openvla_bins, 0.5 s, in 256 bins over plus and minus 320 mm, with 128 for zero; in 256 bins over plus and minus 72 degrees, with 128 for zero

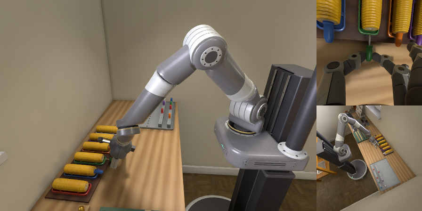R -212 264 871, -34 65 68, 11 -69 72, 11, tips 0 -19 175, 30 95 176, 0 15 177, -30 96 176. Base. Camera 660, 1 -90 -43

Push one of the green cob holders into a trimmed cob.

126 127 129 128 128 128 0 128 128 128 128 128 128 128 128 128 128 128 128 128 128 128
